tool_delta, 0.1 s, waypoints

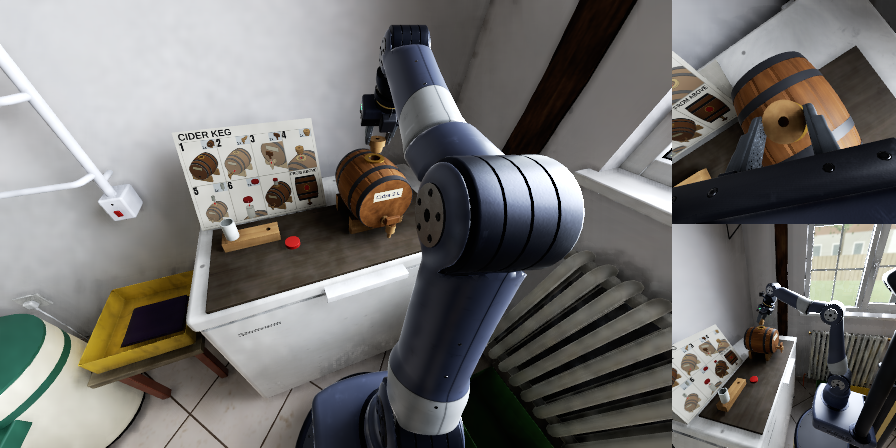R 111 228 592, -2 86 52, 100 0 3, 42. Base. Head -10 42. Camera 505, 0 67 74, 100 0 0

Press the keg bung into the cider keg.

R488498522500500500490 B500500500 E500496
